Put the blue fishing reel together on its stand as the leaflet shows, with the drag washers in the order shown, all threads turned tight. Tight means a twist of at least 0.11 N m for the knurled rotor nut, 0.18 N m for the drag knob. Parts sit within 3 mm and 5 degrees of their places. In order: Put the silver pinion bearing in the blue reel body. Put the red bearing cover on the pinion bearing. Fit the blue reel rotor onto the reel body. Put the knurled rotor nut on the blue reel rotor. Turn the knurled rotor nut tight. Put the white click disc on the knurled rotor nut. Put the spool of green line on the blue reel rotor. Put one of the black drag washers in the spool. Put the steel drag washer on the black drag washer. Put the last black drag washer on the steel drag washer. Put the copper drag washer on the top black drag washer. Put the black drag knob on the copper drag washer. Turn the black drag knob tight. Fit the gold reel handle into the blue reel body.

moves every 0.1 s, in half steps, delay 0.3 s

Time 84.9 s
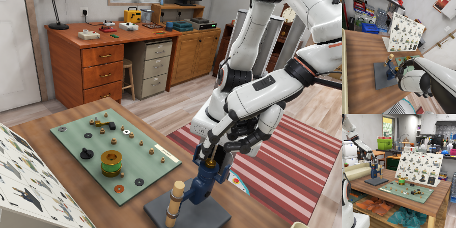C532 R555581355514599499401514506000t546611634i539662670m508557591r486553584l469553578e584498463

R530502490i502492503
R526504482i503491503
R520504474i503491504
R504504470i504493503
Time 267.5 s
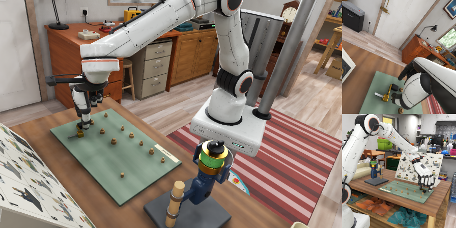C532 R445615417500600499449501586028t521536677i521609678m509562605r486558593l470556584e546510450

R502480501i500495500
R503496503i500495500
Ri500496500
hold
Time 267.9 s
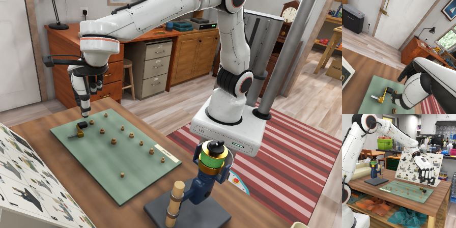C532 R445603417500600499449501586025t521536677i521603678m509562605r486557594l469555584e549508452

Ri499500500
Rt500491502i499511502
Rt500474503i499526502
Rt501463501i500542499
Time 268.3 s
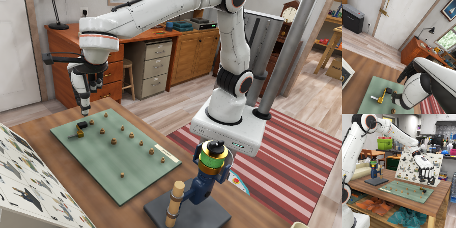C532 R445602417501600500449501586023t521536677i522598678m509562605r486557594l469555584e549508452

Rt501464497i501533497
Rt500473495i501522495
hold
Ri500505499
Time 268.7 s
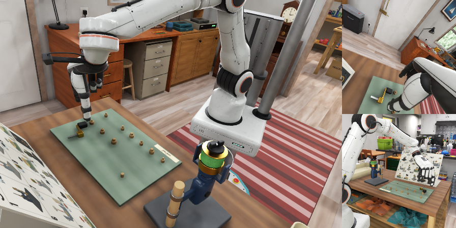C532 R445602417501600500449501586073t521504679i521635680m509562605r486557594l469555584e549508452

hold
hold
hold
hold
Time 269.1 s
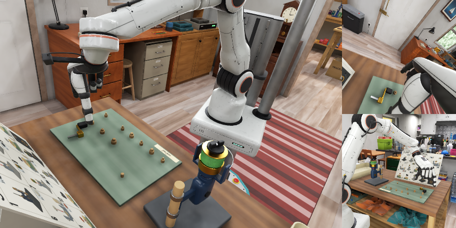C532 R445602417501600500449501586100t521484675i521649676m509562605r486557594l469555584e549508452

hold
Rt506505501i504502500
Rt503511502i504500500
Rt499517503i504500500
Rt494515502i504500500
Rt497517502i504496502
Rt500517501i504495502
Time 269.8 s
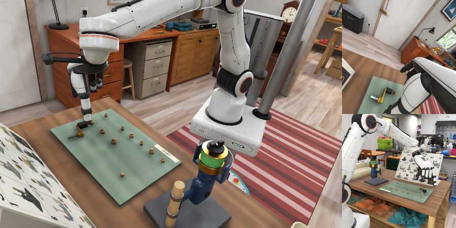C532 R445602417501600500449501586092t525492677i525649676m509562605r486557594l469555584e549508452

Rt501516501i502498501
Rt502515500i501502499
Rt502514500
Rt502513500
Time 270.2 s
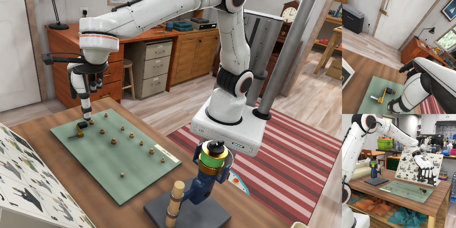C532 R445602417501600500449501586068t521514679i530645678m509562605r486557594l469555584e549508452

Rt502513500i500497501
Rt502513499i500496501
R506500500t504525496i500495501
R510502494500498506500t503525495
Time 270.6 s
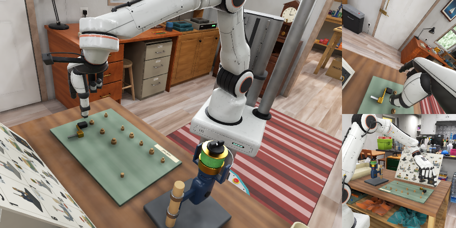C532 R445602417501600500449501586052t523532679i530648677m509562605r486557594l469555584e549508452

R513504489501496513500t503524494i500497501
R521504483503494519500t503521493i500496501
R525504478504492524500t503516494i500497500
R530508473505492528500t502511495i500499500
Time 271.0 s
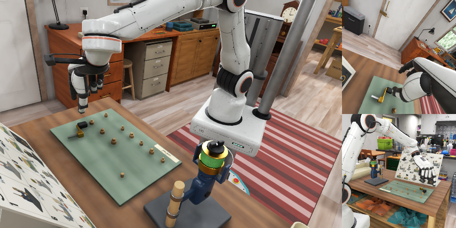C532 R445603416498600500448499586022t527559675i530642678m509562605r486557594l469555584e550508452

R533512470506490531500t501505497i500498500
R531514469506490533500i500497500
R528516473504490532500
R524520480503490528500i500497500
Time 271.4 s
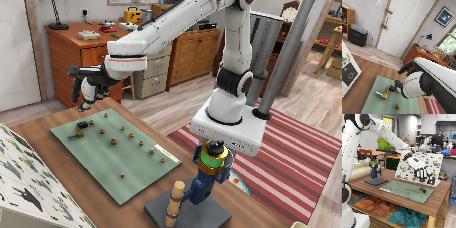C532 R449604411479598502445486582001t530578668i530639679m509562605r486557594l469555584e557505452

R521522485504492522500i500496500
R513526489503496513500t501501499
R510530492i500496500
R507522498t500500499i500496500
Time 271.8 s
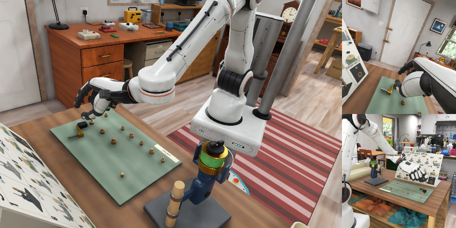C532 R453607405457590503443471577000t531579667i530634679m509562606r486558594l470555584e562504451

Rt500500499
Ri500497500
Rt500499501i500497499
hold
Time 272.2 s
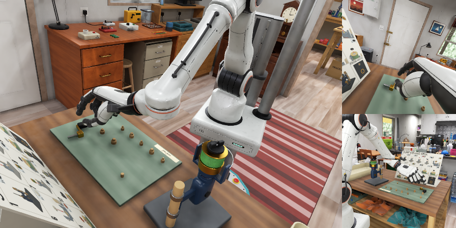C532 R454612403454589503443468576000t531580666i530629679m509562606r486558594l469555584e561506447

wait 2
R497510497
R492520492502502501500
R487530486504504501500
R488536484502504501500
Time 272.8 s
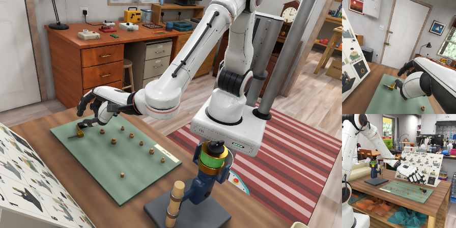C532 R454612403454589503443468576000t531579666i530625678m509562606r486558594l469555584e561506447

R492538492
R499534498
R502526501499500502500
R504518501
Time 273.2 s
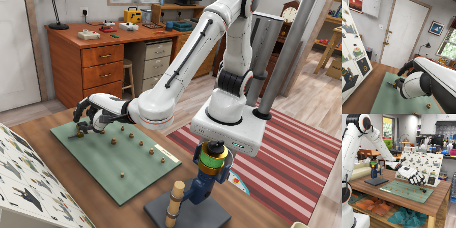C532 R451618401454589505445467577000t531579666i530625678m509562606r486558594l469555584e556510441

R504508501
hold
hold
Ri499500501
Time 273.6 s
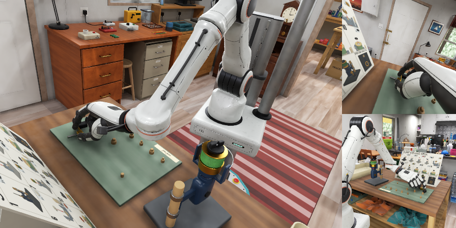C532 R451624400454589506446467577000t531579666i530625678m509562606r486558594l469555584e554512438

R501502502
R501504502i499499501
Rt499500500
R504500501t498500501i500500499
Rt498499502
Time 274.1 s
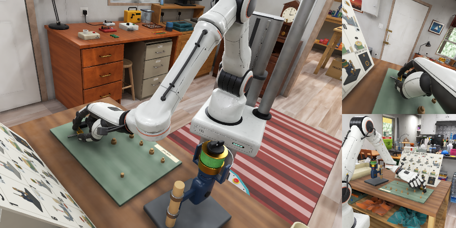C532 R451624400454589506445467577000t531579666i529626679m509562606r486558594l469555584e553512438

Rt498498502
Rt499497502
Rt499496502
Rt499495502
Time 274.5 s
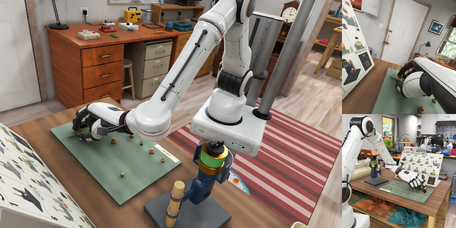C532 R451624400454589506445467577000t531580667i529625678m509562606r486558594l469555584e553512438

Rt499494502
hold
R504500501t499494501
R504498501t499495502
hold
Rt500499502
Rt500502501
R502502501t500504500
